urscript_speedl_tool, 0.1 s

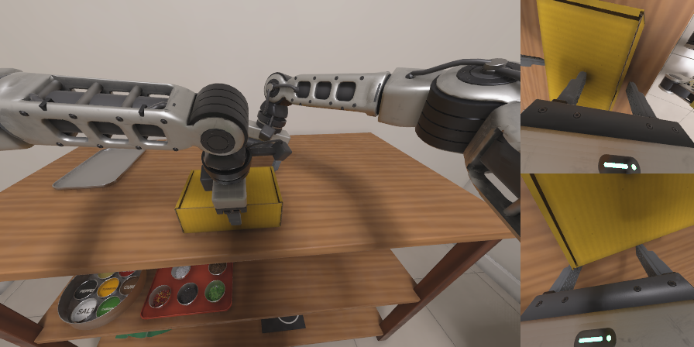R -17 265 423, -31 95 -3, -95 -31 -9, 94. L -51 256 282, -3 93 38, 9 38 -92, 70. Base. Head -5 33. Camera 325, 0 55 83, 100 0 0

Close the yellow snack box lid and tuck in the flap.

speedl(in_tool([-0.048, 0.006, -0.099, 0.00, 0.00, 0.00]), a=5) # right
rq_move(37) # right
speedl(in_tool([0.004, -0.033, -0.104, 0.00, 0.00, 0.00]), a=5) # left
rq_move(93) # left
set_base([0.000, 0.000, 0.00])
set_head([0.00, 0.00])
